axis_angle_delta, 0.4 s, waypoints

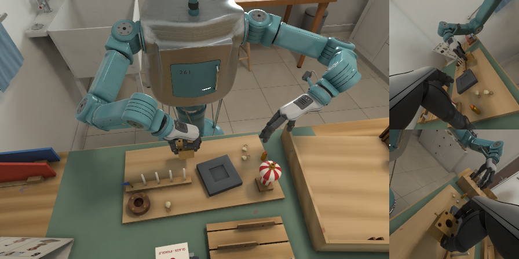R 531 -88 95, 0 -1 -100, 0 100 -1, 27, tips 15 17 124, 16 74 125, 6 44 65. L 541 190 133, 8 -24 -97, -33 91 -26, 96, tips 15 12 123, 21 -106 124, 4 -106 125. Base. Camera 942 -124 668, -64 10 -76, 16 99 -1

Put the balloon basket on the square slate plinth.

right position: 5.6 7.8 0.6; rotation: 0.04 0.04 1.00 8.4; gripper: 1.2; thumb: 0.2 2.2 -0.5; index: 0.2 -2.2 -0.6; middle: 0.0 0.1 -0.2
left position: 0.0 0.0 0.0
base: 0.0 0.0 0.0
